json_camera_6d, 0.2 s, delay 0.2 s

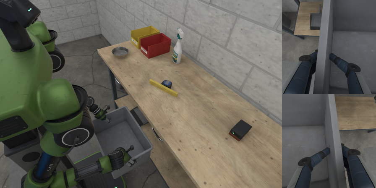R -54 411 1070, 47 53 71, 49 51 -71, 0, tips 0 -4 143, 12 10 147, -12 9 147. L -240 184 1298, 34 38 86, 49 71 -51, 0, tips 0 7 145, 12 -7 146, -12 -6 146. Camera 1759, 0 -71 -71
{"right": {"position": [-0.054, 0.411, 1.070], "rotation": [0.735, -0.677, 0.012, 0.485, 0.514, -0.707], "gripper": 0.000, "thumb": [0.000, -0.004, 0.143], "index": [0.012, 0.010, 0.147], "middle": [-0.012, 0.009, 0.147]}, "left": {"position": [-0.240, 0.184, 1.298], "rotation": [0.799, -0.599, -0.056, 0.494, 0.706, -0.508], "gripper": 0.000, "thumb": [0.000, 0.007, 0.145], "index": [0.012, -0.007, 0.146], "middle": [-0.012, -0.006, 0.146]}}

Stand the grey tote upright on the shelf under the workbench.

{"right": {"position": [-0.055, 0.442, 1.101], "rotation": [0.734, -0.679, 0.016, 0.488, 0.511, -0.708], "gripper": 0.000, "thumb": [0.000, 0.022, 0.126], "index": [0.012, -0.015, 0.133], "middle": [-0.012, -0.011, 0.136]}, "left": {"position": [-0.239, 0.214, 1.329], "rotation": [0.799, -0.599, -0.059, 0.493, 0.707, -0.507], "gripper": 0.000, "thumb": [0.000, -0.020, 0.129], "index": [0.012, 0.018, 0.131], "middle": [-0.012, 0.015, 0.134]}}
